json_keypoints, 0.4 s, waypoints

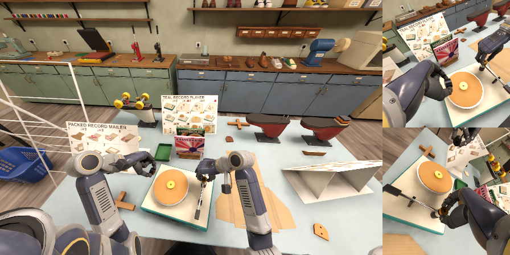R 394 -33 143, 1 0 -100, 28 96 0, 19, tips 15 29 124, 23 63 126, 6 62 125, -10 43 56, -22 42 51. L 364 194 238, -10 -41 -91, -97 23 1, 9, tips 15 -31 124, 15 -65 125, 7 -45 63, -10 -43 55, -22 -42 50. Base. Camera 115 7 737, 72 6 -69, 8 -100 0
{"right": {"points": [393.1, -33.2, 262.8, 388.9, -52.0, 142.8, 399.7, -14.8, 142.8], "thumb": [14.9, 28.8, 124.2], "index": [23.3, 63.0, 125.7], "middle": [6.0, 62.3, 125.5], "ring": [-10.0, 43.0, 56.0], "little": [-21.9, 41.6, 51.0]}, "left": {"points": [376.7, 243.6, 347.0, 350.1, 197.6, 238.5, 378.5, 190.9, 238.3], "thumb": [14.7, -30.6, 123.8], "index": [15.0, -65.0, 124.7], "middle": [6.8, -44.6, 62.8], "ring": [-9.7, -43.1, 55.5], "little": [-21.7, -41.6, 50.5]}, "base": [0.0, 0.0, 0.000]}

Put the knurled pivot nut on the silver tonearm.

{"right": {"points": [393.2, -32.7, 259.8, 390.4, -44.2, 139.8, 398.3, -21.7, 139.8], "thumb": [16.9, 43.0, 120.4], "index": [21.9, 53.9, 122.8], "middle": [5.8, 57.3, 124.0], "ring": [-10.6, 42.6, 55.5], "little": [-21.5, 41.6, 51.0]}, "left": {"points": [376.7, 243.7, 347.2, 354.6, 196.7, 238.6, 374.0, 192.0, 238.5], "thumb": [16.3, -48.5, 117.8], "index": [18.4, -47.5, 118.5], "middle": [6.7, -44.1, 63.5], "ring": [-9.9, -42.9, 55.6], "little": [-21.2, -41.2, 50.9]}, "base": [-0.1, 0.1, 0.000]}
